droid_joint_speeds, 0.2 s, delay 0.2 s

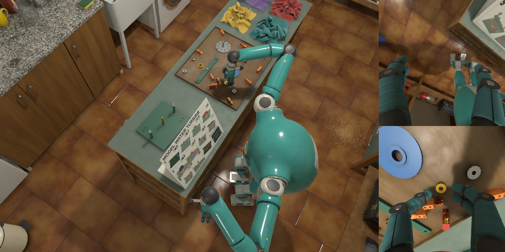R joints 106 142 -87 129 -73 80 81, 264 -496 50, 1 0 -100, -31 95 0, 37, tips 0 -28 145, 12 27 146, -12 27 146. L joints 117 100 -61 121 -63 104 -37, 387 311 170, -1 0 -100, 0 -100 0, 126, tips 0 75 145, 12 -74 147, -12 -74 147. Torso joints 380. Base. Camera 487 526 1520, 0 -42 -91, -100 -6 2

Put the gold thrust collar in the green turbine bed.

[-0.02, -0.04, -0.11, 0.01, -0.08, -0.11, 0.02, 0.79, 0.000, 0.011, 0.000, 0.000, -0.010, 0.000, 0.000, -0.011, 0.000, -0.01, 0.00, 0.00, 0.00, 0.00, -0.01, 0.00, 0.00, 0.000, 0.000, 0.000, 0.000, 0.000, 0.000, 0.000, 0.000, 0.000, 0.001, 0.000, 0.000, 0.00]
